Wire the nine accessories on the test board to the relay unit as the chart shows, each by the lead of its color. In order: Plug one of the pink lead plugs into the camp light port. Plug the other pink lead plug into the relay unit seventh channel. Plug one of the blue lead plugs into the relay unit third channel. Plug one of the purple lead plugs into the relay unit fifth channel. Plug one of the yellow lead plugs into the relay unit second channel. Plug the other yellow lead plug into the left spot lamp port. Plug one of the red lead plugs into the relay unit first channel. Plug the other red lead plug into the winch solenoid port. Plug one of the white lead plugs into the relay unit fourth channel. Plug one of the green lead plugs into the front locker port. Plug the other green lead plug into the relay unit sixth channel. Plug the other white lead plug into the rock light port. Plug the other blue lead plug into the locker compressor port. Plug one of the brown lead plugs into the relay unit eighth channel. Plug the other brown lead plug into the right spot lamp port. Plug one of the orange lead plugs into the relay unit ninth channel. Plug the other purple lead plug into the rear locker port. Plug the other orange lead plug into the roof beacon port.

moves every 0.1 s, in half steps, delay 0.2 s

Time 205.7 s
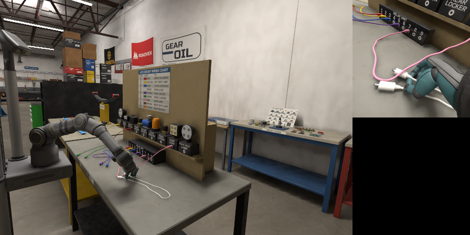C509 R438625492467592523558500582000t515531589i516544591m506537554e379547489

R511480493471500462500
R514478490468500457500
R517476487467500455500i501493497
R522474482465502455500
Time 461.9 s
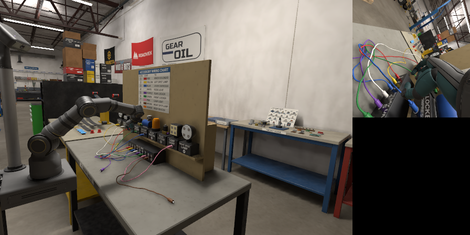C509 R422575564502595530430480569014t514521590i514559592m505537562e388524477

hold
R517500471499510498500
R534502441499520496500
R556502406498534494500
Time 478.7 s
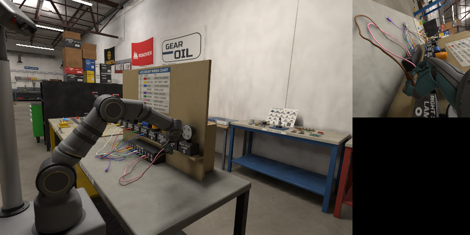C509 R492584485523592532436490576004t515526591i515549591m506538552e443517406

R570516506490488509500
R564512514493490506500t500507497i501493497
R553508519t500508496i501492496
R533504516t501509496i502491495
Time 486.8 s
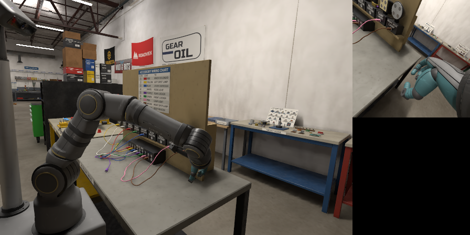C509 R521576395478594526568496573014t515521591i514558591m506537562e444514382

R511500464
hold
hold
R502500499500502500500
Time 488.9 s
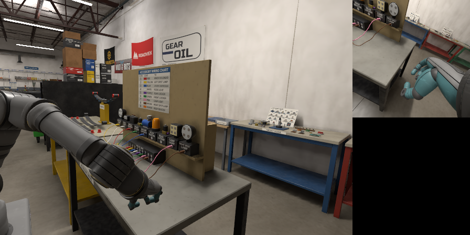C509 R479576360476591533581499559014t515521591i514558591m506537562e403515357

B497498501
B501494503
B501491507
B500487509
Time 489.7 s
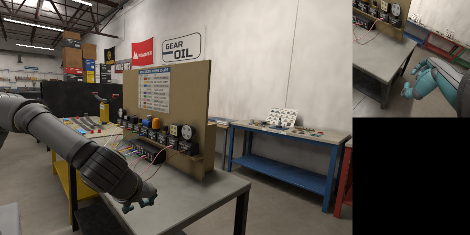C509 R479576357475591532579500562014t515521591i514558591m506537562e400515351

B501466523
B501463526
B501459528
B501455530
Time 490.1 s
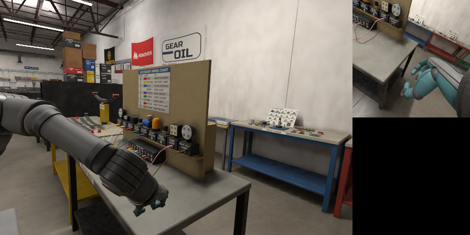C509 R486576356473591531575500566014t515521591i514558591m506537562e408515346

B501452533
B501449535
B502445537
B502442539
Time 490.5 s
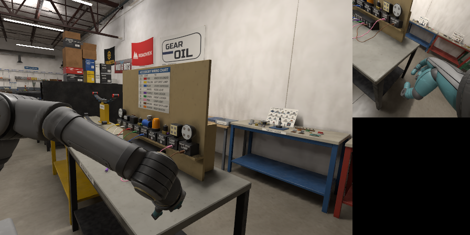C509 R497576354471591528569500572014t515521591i514558591m506537562e419515338

B503439542
B502437544
B503434545
B503432546
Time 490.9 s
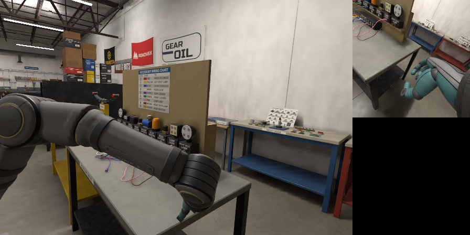C509 R512576353468591525561500580014t515521591i514558591m506537562e436515329

B503429548
B503427550
B503425551
B504424552
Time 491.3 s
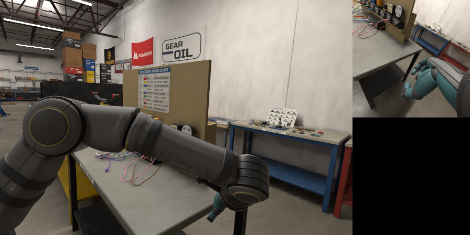C509 R529576355465591520550500587014t515521591i514558591m506537562e456515320

B504422553
B504421554
B504420555
B504419556
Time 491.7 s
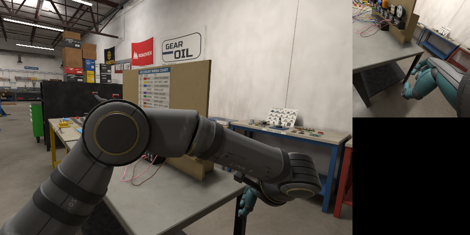C509 R550576359462591514535500594014t515521591i514558591m506537562e487515313

B504418556
B504417556
B504417556
B504417557
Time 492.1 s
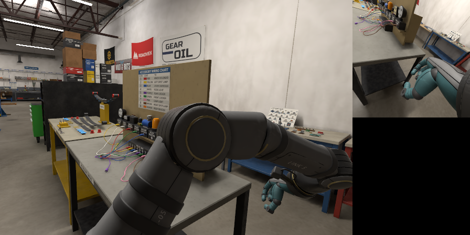C509 R566576366460591509521500598014t515521591i514558591m506537562e507515312

B504417557
B505418556
B505418556
B504419555
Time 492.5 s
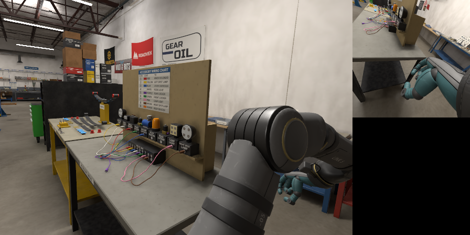C509 R584576376459591503506500600014t515521591i514558591m506537562e534515313

B503420555
B504421554
B504422553
B504424552
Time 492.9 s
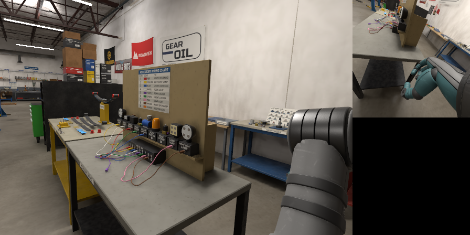C509 R599576389459591496490500600014t515521591i514558591m506537562e560515319

B503426551
B503428549
B503430548
B503432546
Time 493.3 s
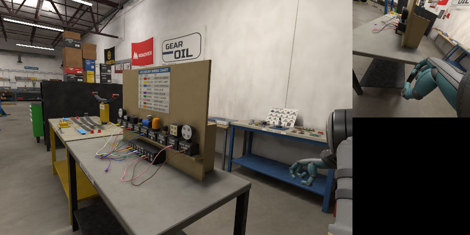C509 R613576405461591490474500597014t515521591i514558591m506537562e588515331

B503434545
B503437543
B502440541
B502443539
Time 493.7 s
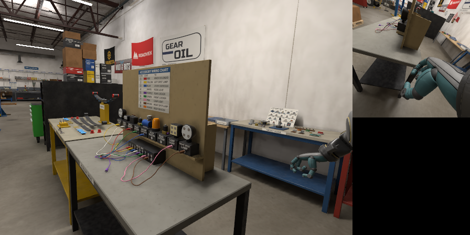C509 R621576417462591486464500593014t515521591i514558591m506537562e603515339

B502446537
B502449535
B501453532
B501456530
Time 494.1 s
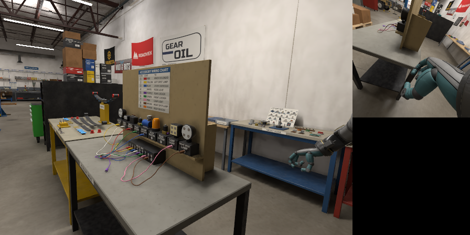C509 R628577429464591482454500589014t515521591i514558591m506537562e618515350

B501460527
B501463525
B501467522
B500471520
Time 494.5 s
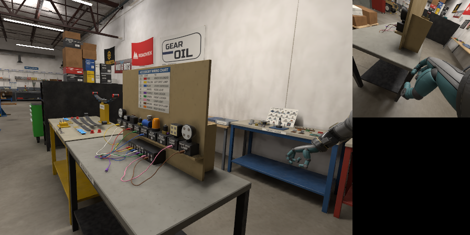C509 R632577439465591479447500585014t515521591i514558591m506537562e629515360

B500475517
B500479515
B501483512
B500487509
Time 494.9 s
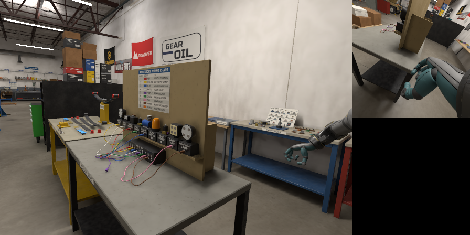C509 R634577446467591477442500582014t515521591i514558591m506537562e636515367

B500491506
hold
B500498501
B500496502
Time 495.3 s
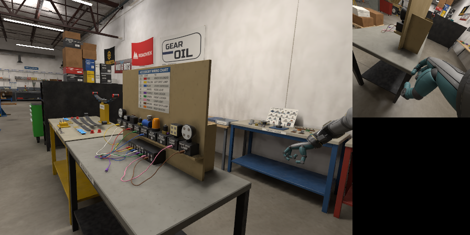C509 R635577449467591476440500580014t515521591i514558591m506537562e639515370

B500492505
B500488508
B500484511
B500480514
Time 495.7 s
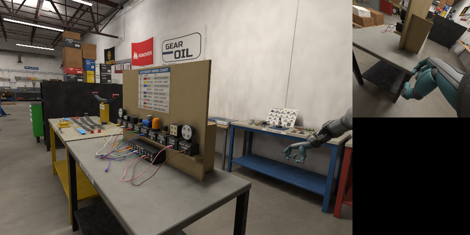C509 R635576450467591476440500580014t515521591i514558591m506537562e640515372

B501476517
B501472519
B501468521
B500464524
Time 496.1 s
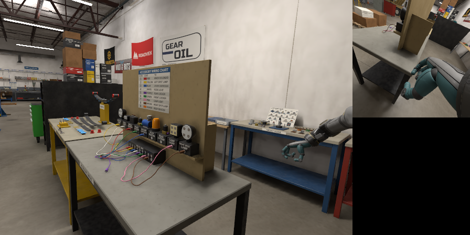C509 R636576455468591474436500577014t515521591i514558591m506537562e644515376

B501460527
B501456529
B501453532
B501450534
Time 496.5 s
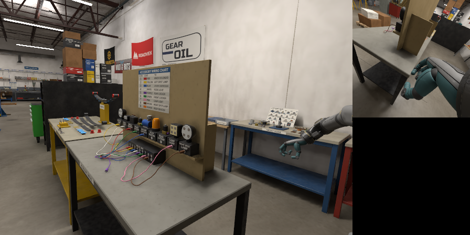C509 R638576464470591472431500573014t515521591i514558591m506537562e650515385

B502447536
B502444538
B502441540
B503438542
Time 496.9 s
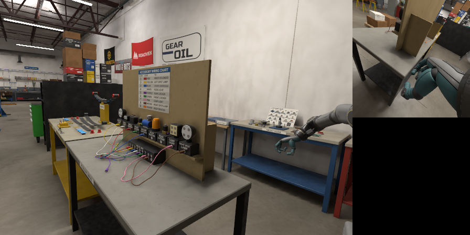C509 R639576476473591470425500566014t515521591i514558591m506537562e659515399

B503435544
B503432546
B503430547
B503428549
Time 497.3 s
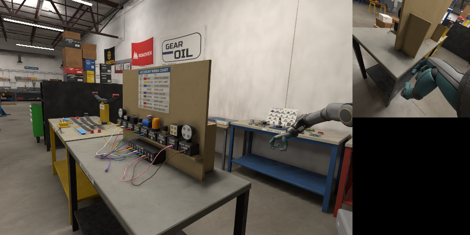C509 R639577492477591467417500556014t515521591i514558591m506537562e668515417

B503426550
B503424551
B504423552
B504421553
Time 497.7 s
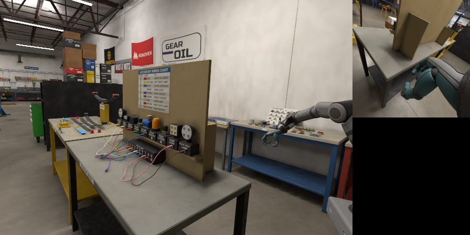C509 R637576510482591464410500544014t515521591i514558591m506537562e675515439

B504420554
B504419555
B504419556
B504418556
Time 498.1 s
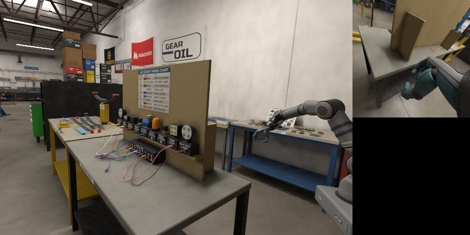C509 R632576529487591461405500531014t515521591i514558591m506537562e680515464

B504417556
B504417556
B504417556
B504418555
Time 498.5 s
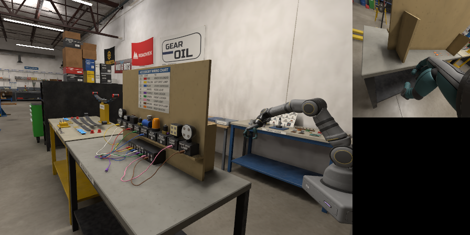C509 R623576547493591460401500515014t515521591i514558591m506537562e681515491

B504418555
B504419555
B504420555
B504421554
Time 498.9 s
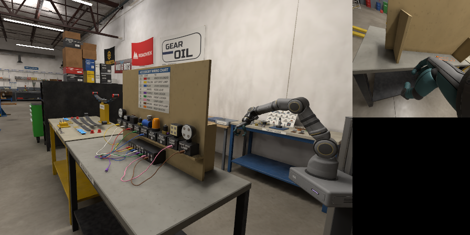C509 R612576564500591459400500500014t515521591i514558591m506537562e678515518

B504422553
B504423551
B504425550
B503427549
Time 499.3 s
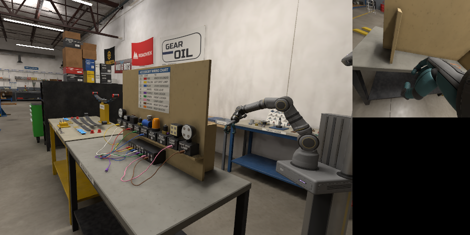C509 R599576579506591460401500485014t515521591i514558591m506537562e671515543

B503429548
B503431547
B503434545
B503437543
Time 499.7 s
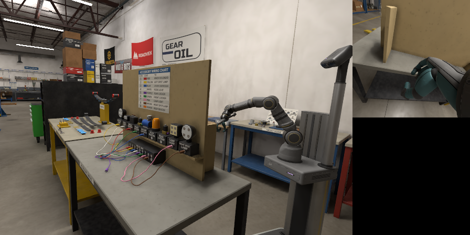C509 R585576590511591461404500471014t515521591i514558591m506537562e661515565

B502439541
B502442539
B502445537
B502448535
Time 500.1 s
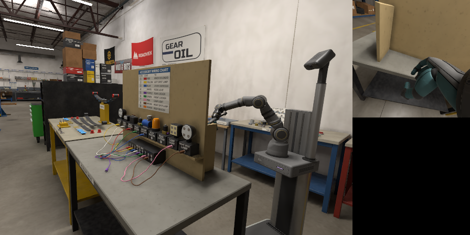C509 R572577599516591463408500460014t515521591i514558591m506537562e650515583

B501451533
B501455531
B501459528
B501462526
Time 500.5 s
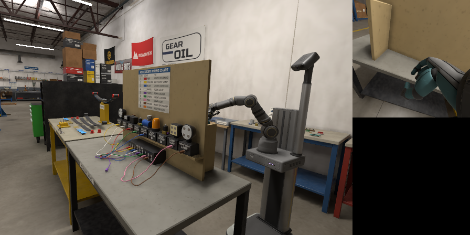C509 R560577604519591464413500452014t515521591i514558591m506537562e640515597

B501466523
B501470520
B500474518
B500478515
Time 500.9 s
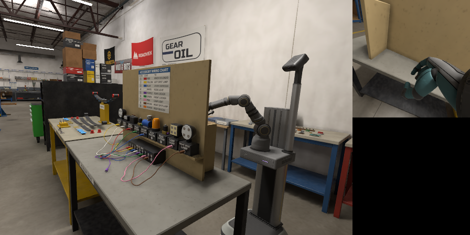C509 R552577608522591466416500445014t515521591i514558591m506537562e631515606

B500482512
B500486509
B500490507
B500494504
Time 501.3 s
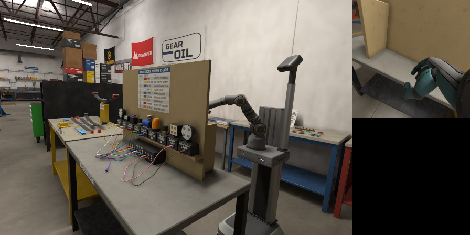C509 R547577609523591467418500442014t515521591i514558591m506537562e625515611

B501496502
B502490500
B504479500
B506466500
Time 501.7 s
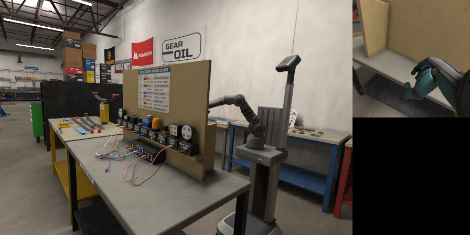C509 R545576610524591467419500441014t515521591i514558591m506537562e624515613

B509454500
B510445500
B512438500
B512434501
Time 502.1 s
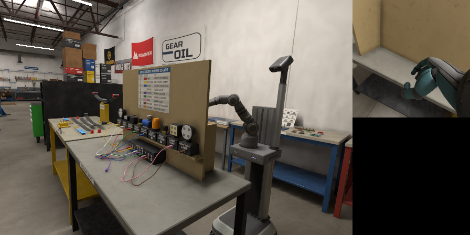C509 R534576619523591467419500441014t515521591i514558591m506537562e614515621

B513432501
B513433500
B512437500
B511443500
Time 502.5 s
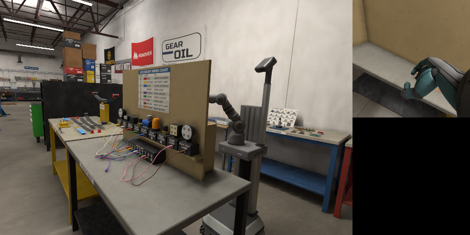C509 R513577637524591467419500441014t515521591i514558591m506537562e594515638

B509452500
B507464500
B504477500
B502490500
